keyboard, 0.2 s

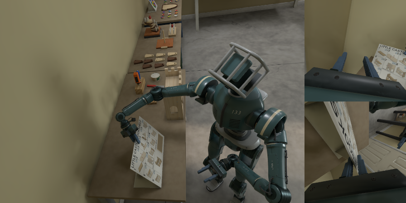R -301 1141 834, 41 78 -46, 86 -50 -8, 14. L 87 1151 566, -91 -6 -41, -41 0 91, 50. Base. Camera 1386, -12 68 72, 99 17 0

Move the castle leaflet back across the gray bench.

R> f1 z36
